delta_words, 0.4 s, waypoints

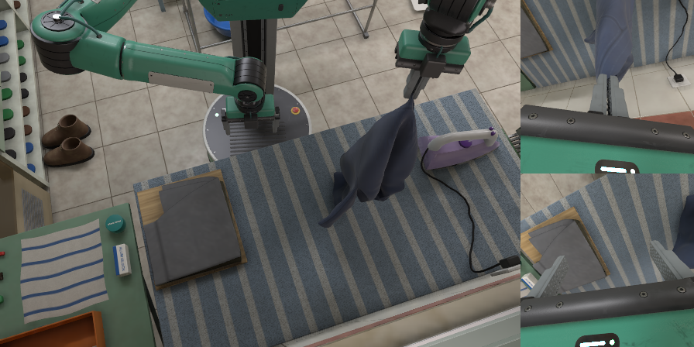R -30 877 486, 0 100 0, 100 0 6, 110. L 290 635 433, -3 99 -17, 99 0 -15, 3. Base. Camera 2037, -1 93 38, 100 1 0

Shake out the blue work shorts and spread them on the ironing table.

R left 1 away 1 tipnear 1 ccw 2 tipright 1 L up 4 ccw 1 open 1
